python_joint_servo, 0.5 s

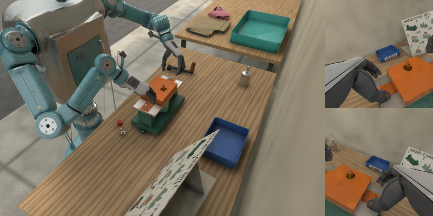R joints 48 22 -47 126 27 -95 75, 455 -29 182, -1 41 -91, 100 -5 -3, 53, tips 15 12 124, 21 80 125, 4 81 125. L joints 37 54 -30 130 51 -75 63, 458 189 181, -1 -41 -91, -100 -3 2, 52, tips 15 -13 125, 21 -80 125, 4 -81 125. Torso joints 308. Base. Camera 851 -625 797, -34 64 -69, 88 48 1
right.servo_j([0.829, 0.389, -0.819, 2.199, 0.477, -1.658, 1.301])
right.gripper.move(0.053)
right.move_thumb(0.015, 0.012, 0.124)
right.move_index(0.021, 0.080, 0.125)
right.move_middle(0.004, 0.081, 0.125)
left.servo_j([0.653, 0.944, -0.529, 2.270, 0.882, -1.304, 1.103])
left.gripper.move(0.052)
left.move_thumb(0.015, -0.013, 0.125)
left.move_index(0.021, -0.080, 0.125)
left.move_middle(0.004, -0.081, 0.125)
torso.move(0.308)
base.move(0.000, 0.000, 0.000)

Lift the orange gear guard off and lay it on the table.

right.servo_j([0.770, 0.344, -0.887, 2.125, 0.353, -1.591, 1.340])
right.gripper.move(0.055)
right.move_thumb(0.015, 0.011, 0.124)
right.move_index(0.021, 0.081, 0.125)
left.servo_j([0.599, 0.864, -0.596, 2.244, 0.730, -1.284, 1.161])
left.gripper.move(0.054)
left.move_thumb(0.015, -0.012, 0.125)
left.move_index(0.021, -0.081, 0.125)
left.move_middle(0.004, -0.082, 0.125)
